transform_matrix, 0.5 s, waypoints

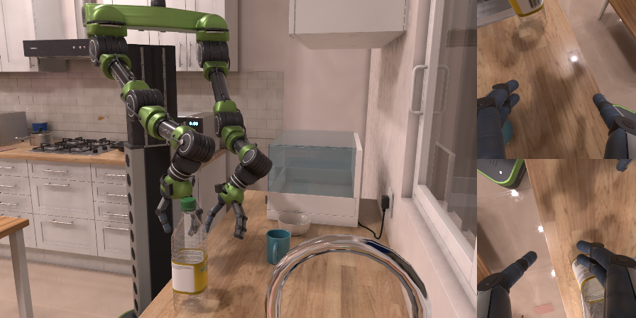R 710 -203 151, 8 2 -100, 78 63 8, 61, tips 0 -39 145, 12 39 146, -12 39 146. L 663 -47 94, 30 -44 -84, -92 -37 -13, 114, tips 0 66 146, 12 -65 147, -12 -65 147. Camera 1657 -572 558, -84 49 -21, 51 86 0
right matrix: -0.626 0.775 0.084 0.710 0.779 0.627 0.023 -0.203 -0.035 0.080 -0.996 0.151; gripper: 0.061; thumb: 0.000 -0.039 0.145; index: 0.012 0.039 0.146; middle: -0.012 0.039 0.146
left matrix: 0.254 -0.919 0.302 0.663 -0.815 -0.372 -0.444 -0.047 0.520 -0.133 -0.844 0.094; gripper: 0.114; thumb: 0.000 0.066 0.146; index: 0.012 -0.065 0.147; middle: -0.012 -0.065 0.147

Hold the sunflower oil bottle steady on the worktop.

right matrix: -0.937 0.316 0.146 0.784 0.319 0.948 -0.002 -0.211 -0.139 0.045 -0.989 0.284; gripper: 0.060; thumb: 0.000 -0.040 0.145; index: 0.012 0.038 0.146; middle: -0.012 0.038 0.146
left matrix: 0.281 -0.683 0.674 0.730 -0.377 -0.725 -0.577 -0.134 0.883 -0.092 -0.461 0.149; gripper: 0.115; thumb: 0.000 0.067 0.146; index: 0.012 -0.066 0.146; middle: -0.012 -0.066 0.146
